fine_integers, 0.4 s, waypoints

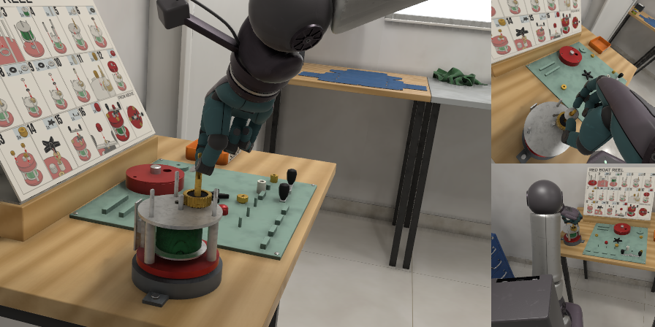R 575 -90 128, 26 1 -97, 2 -100 0, 9, tips 18 29 106, 18 64 108, 6 43 68, -10 42 60, -21 40 55. Base. Camera 588 554 339, -10 -95 -29, -99 8 8
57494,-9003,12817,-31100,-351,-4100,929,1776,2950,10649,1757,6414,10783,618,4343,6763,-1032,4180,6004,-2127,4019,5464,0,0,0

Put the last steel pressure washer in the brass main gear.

57739,-8975,12738,-31099,-354,-4089,0,1676,3249,10545,1802,6123,10676,617,4342,6773,-1043,4185,5993,-2076,4017,5479,3,8,4
